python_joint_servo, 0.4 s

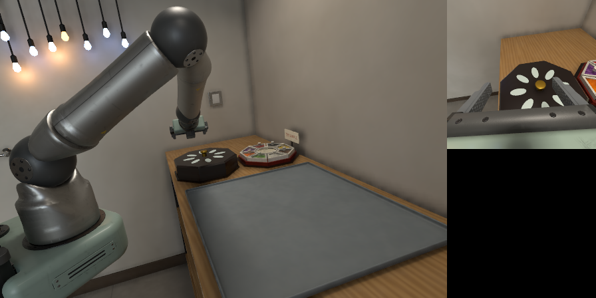R joints 68 57 75 126 10 -4 103, 576 63 1013, 63 61 -48, 69 -72 0, 110. Torso joints 538. Camera -183 -610 1208, 80 54 -26, 53 -84 -12
arm.servo_j([1.187, 0.999, 1.313, 2.203, 0.167, -0.071, 1.806])
arm.gripper.move(0.110)
torso.move(0.538)

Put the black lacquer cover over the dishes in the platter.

arm.servo_j([1.202, 0.997, 1.324, 2.217, 0.168, -0.069, 1.805])
